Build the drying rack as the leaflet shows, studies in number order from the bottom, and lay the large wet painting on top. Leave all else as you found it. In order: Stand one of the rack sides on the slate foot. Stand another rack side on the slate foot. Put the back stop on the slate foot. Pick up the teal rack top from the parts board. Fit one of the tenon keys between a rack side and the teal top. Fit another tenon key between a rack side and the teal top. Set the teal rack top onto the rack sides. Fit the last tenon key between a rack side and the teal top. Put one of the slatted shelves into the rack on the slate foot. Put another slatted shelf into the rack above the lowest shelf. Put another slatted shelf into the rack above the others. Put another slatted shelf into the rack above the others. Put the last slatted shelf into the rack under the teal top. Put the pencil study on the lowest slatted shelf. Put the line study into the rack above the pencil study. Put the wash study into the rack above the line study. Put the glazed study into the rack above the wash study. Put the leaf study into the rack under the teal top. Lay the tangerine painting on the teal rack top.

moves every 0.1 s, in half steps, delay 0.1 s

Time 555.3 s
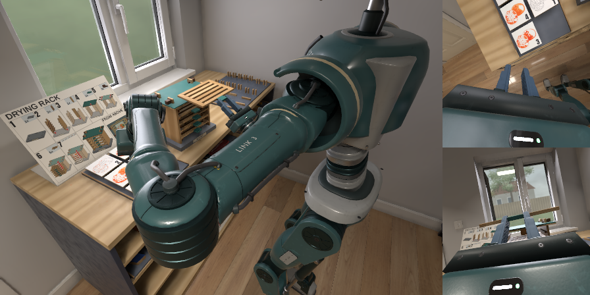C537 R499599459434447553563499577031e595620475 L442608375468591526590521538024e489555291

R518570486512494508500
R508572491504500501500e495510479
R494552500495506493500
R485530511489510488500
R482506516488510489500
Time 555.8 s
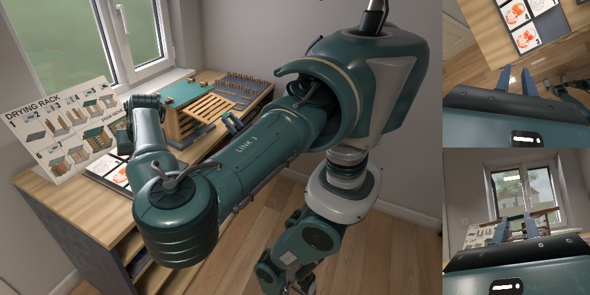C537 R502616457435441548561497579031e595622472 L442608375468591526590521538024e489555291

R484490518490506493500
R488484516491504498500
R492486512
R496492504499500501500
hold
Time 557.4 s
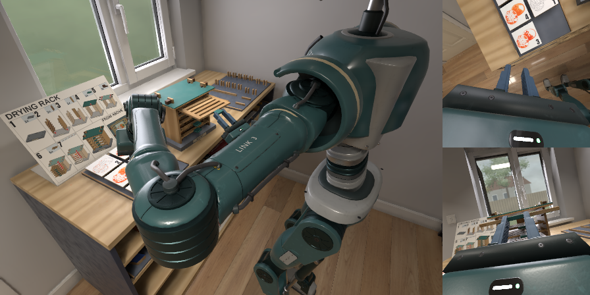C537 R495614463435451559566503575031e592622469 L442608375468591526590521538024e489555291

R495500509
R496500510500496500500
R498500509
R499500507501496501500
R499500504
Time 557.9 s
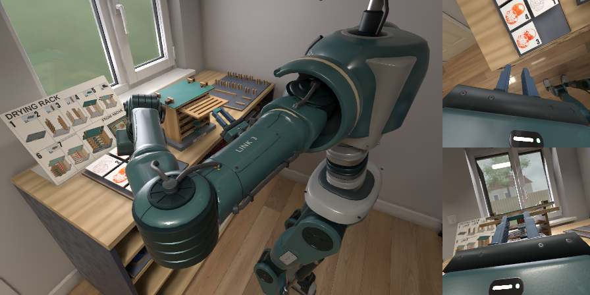C537 R493614465434452558564503576031e592621471 L442608375468591526590521538024e489555291

hold
hold
R497500503
R492500509e492492509
R483500519500498500500
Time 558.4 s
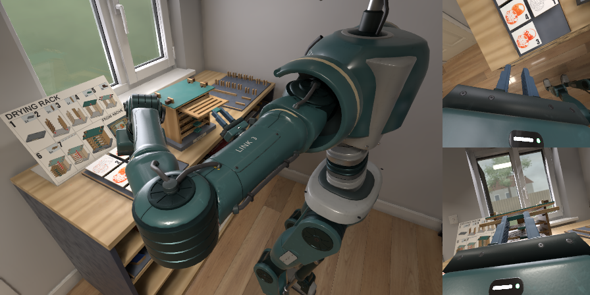C537 R493614466433451557563503577031e592621472 L442608375468591526590521538024e489555291

R473500527
R462500533501498501500
R455500538501498501500
R450502541
R450502541
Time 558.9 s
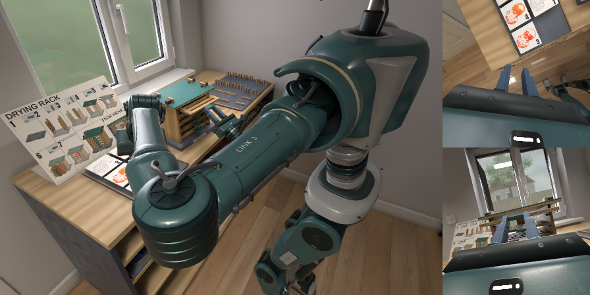C537 R484614475433451555562503578031e586618473 L442608375468591526590521538024e489555291

R454502536499500499500e462482500
R458502535
R465502527
R474502520
R484500512
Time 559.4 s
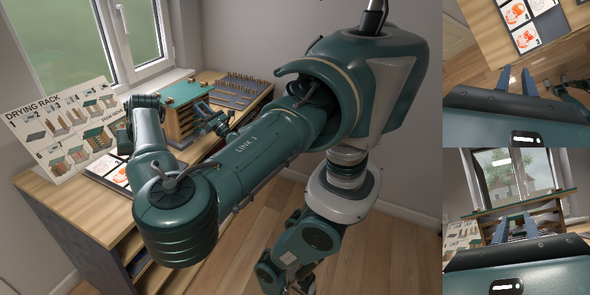C537 R472615483432451555562503578031e577614472 L442608375468591526590521538024e489555291

R490500508
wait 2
R500500500
hold
R500500500500500500515 L500500500500500500540
L500500500500500500540
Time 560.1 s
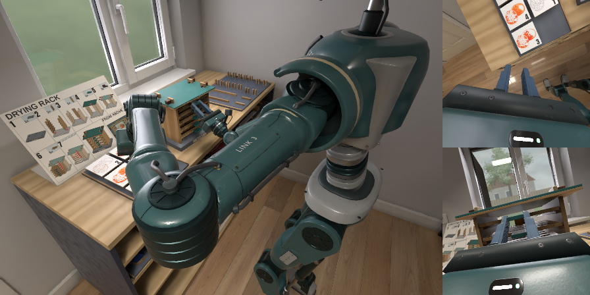C537 R470615485432451555562503578031e575613472 L442608375468591526590521538024e489555291

L500500500500500500540
L500500500500500500540
L500500500500500500540
L500500500500500500540
L500500500500500500540
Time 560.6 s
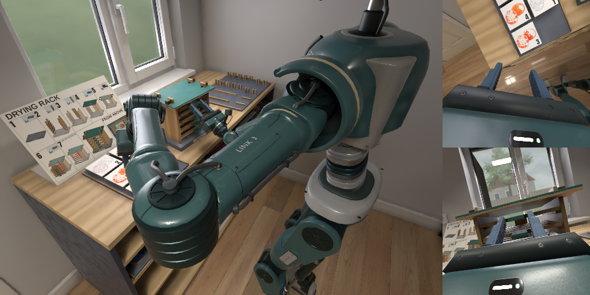C537 R470615485432451555562503578046e575613472 L442608375468591526590521538058e489555291

L500500500500500500535
hold
hold
hold
hold
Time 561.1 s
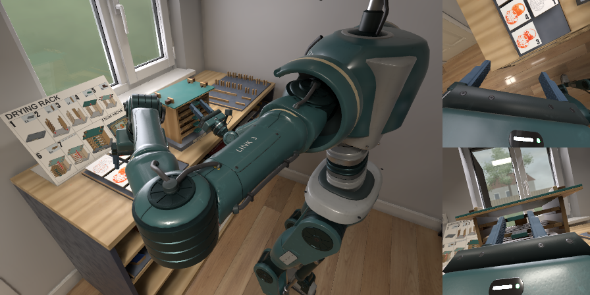C537 R470615485432451555562503578046e575613472 L442608375468591526590521538103e489555291

L499502501
R506504497 L496510507506500497500
R512510489 L492524515512498492500
R523518483 L484542526524496489500
R533524479499500499500 L476558538533496484500
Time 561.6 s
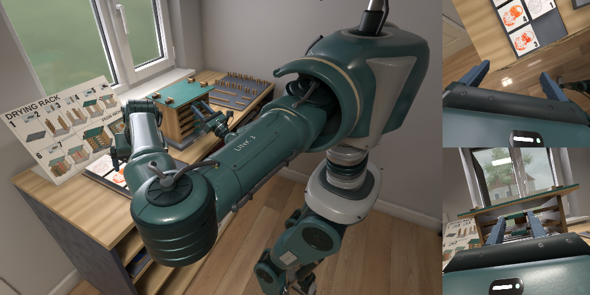C537 R472617483432451555562503578046e576614471 L441611377471590532590515540106e488555292

R545532489497500494500 L473574548543498482500
R551536506494500492500e549510523 L469580555549498482500
R549536523492500490500 L471568552545494487500
R543532533491498489500 L478552545538492494500
R539528538491498486500 L484544542532492497500
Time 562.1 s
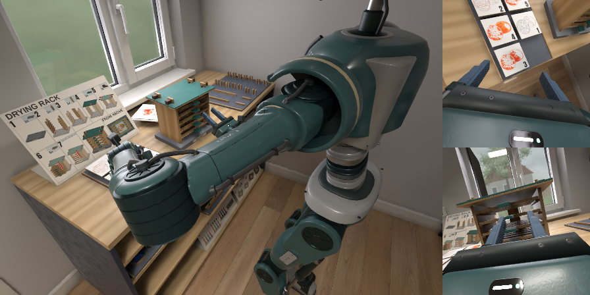C537 R483624483430458557562503578046e586617475 L434628389481577561589488543106e482555298

R536526538492500488500 L486536539527490500500
R530522535492500490500 L490528537520486502500
R529520534492500490500 L496524534517486502500
R528522531492500490500e532490524 L497522536516488503500
R531524534492500488500e532488527 L496526537514486505500
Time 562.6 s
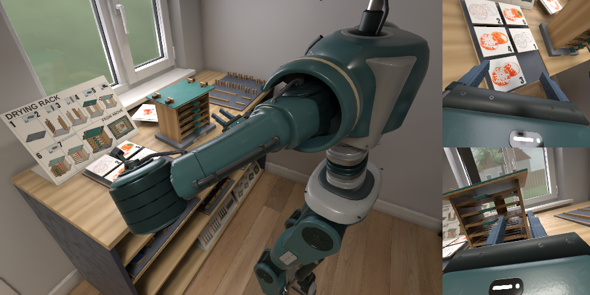C537 R493632494425471560562502579046e598617482 L431638401474560575584476548106e476561305

R539528546489500485500e545484530 L494524557512476508500e482538538
R551536560486500482500e557478533 L495524574506468508500e468528565
R554540563486500482500e557476533 L494516587495464512500
R552540558488500481500e554474530 L492512592484462512500
R542532546489498485500e541478524 L491508584476462508500
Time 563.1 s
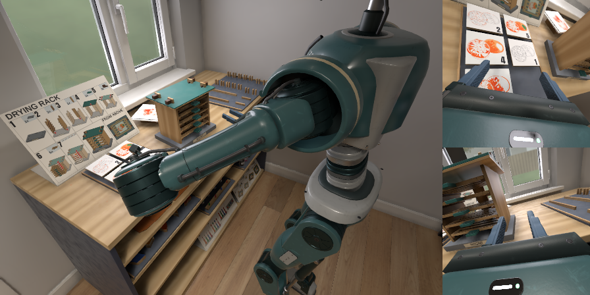C537 R504639507422487561562501579046e611612490 L430644417453553571574479564106e470570319

R532522537491498489500e531480517 L494506575475466507500
R522516526494500492500e520488510 L496504561479472505500
R515510516e510492507 L497500548486478504500
R507506507 L497500530490484502500
L499500518493490502500
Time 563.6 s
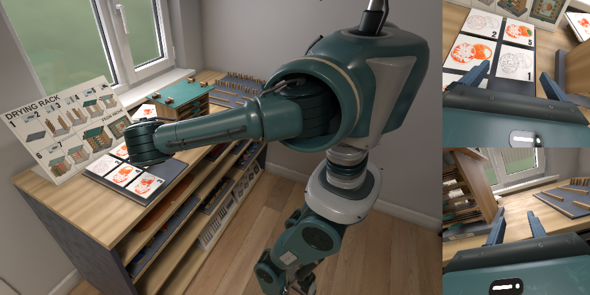C537 R512645515421499561561501579046e618608494 L428645435434561544553497585106e463571349

L500500508
R500500500499500499500
hold
hold
L499508501
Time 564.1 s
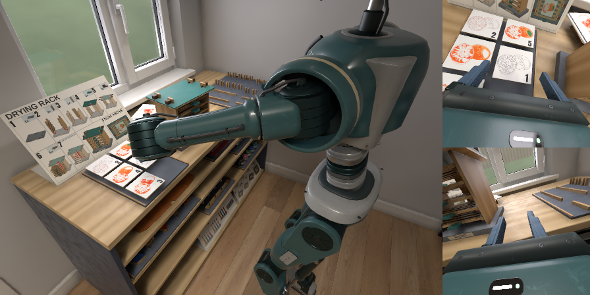C537 R512646516421500561561501579046e619607494 L428645438431562539549500587106e463571353

L497516503
L496528502
L496534502503498500500
L496536502
L497532503
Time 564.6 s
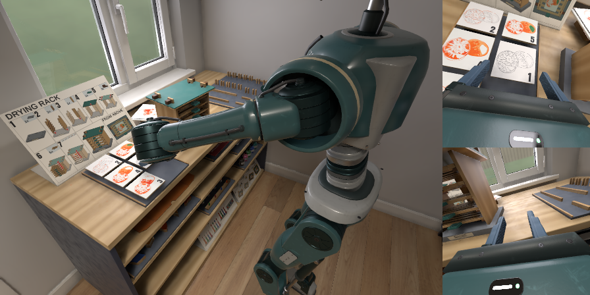C537 R512646516421500561561501579046e619607494 L427652438431561539548499588106e464574355

L499524501
L500516500
hold
L500502500
hold
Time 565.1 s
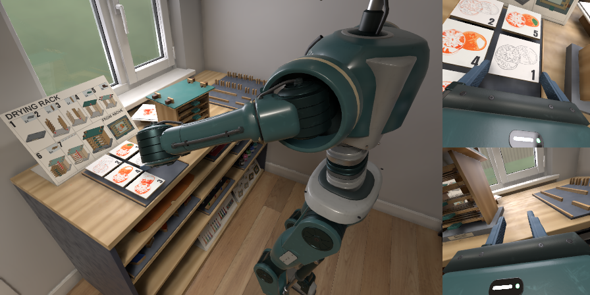C537 R512646516421500561561501579046e619607494 L427656438431561539548499588106e465578357

hold
L500500500500500500482
hold
hold
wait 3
L500496500
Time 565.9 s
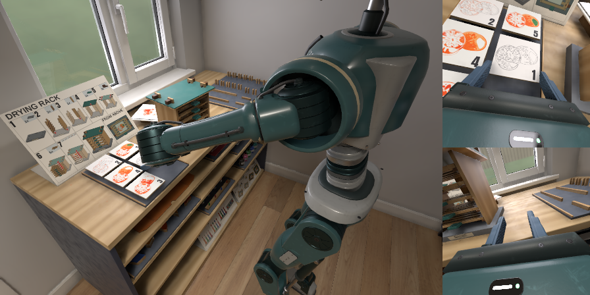C537 R512646516421500561561501579046e619607494 L427656438431561539548499588099e465578357

L500490500
L507480498
L521474498500502500500
L542472495500504500500
L568472491499506501500e495484485
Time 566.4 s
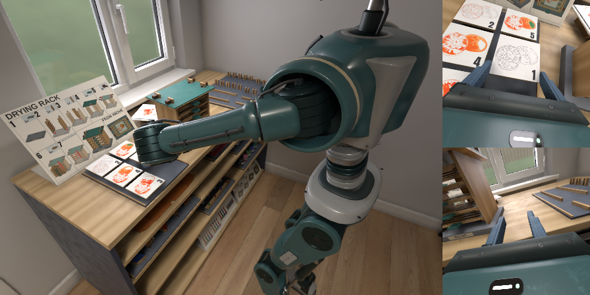C537 R512646516421500561561501579046e619607494 L430652438432561540549499587099e464576355

L589476489499508501500e496490486
L606482488500510500500e499500489
L613488495501510501500e503512500
L613490503501510501500e507518520
R500500500 L607494522499508501500
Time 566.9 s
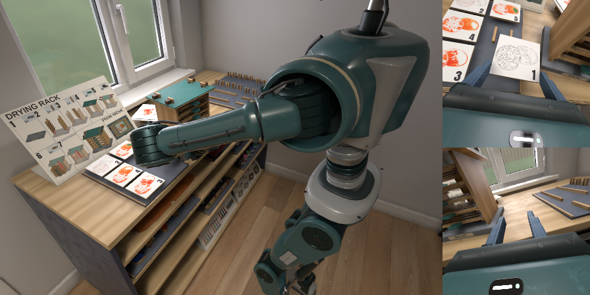C537 R512645516421499561561501579046e619607494 L453647436434561545555499583099e464575352

L601496543497506500500
L591500564499504499500
L582502577500504500500
L572502581500504500500
L559500581
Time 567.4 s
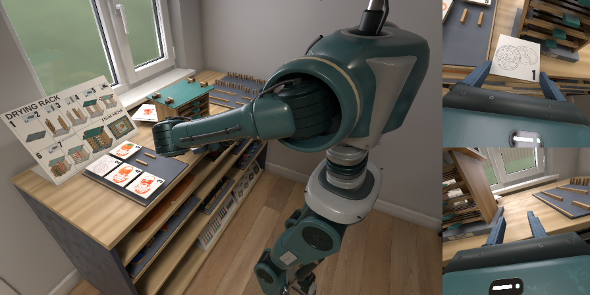C537 R512645516421500561561501579046e619607494 L481646451437561548560500580099e470583370

L547502570e536510570
L535502556501502499500
L523500540
L514500523
L508500512
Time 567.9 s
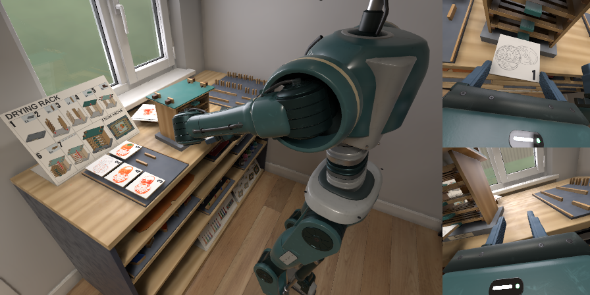C537 R512646516421500561561501579046e619607494 L491647467438561548561500579099e478586387

hold
hold
hold
L493498505
L488498511
L477498520
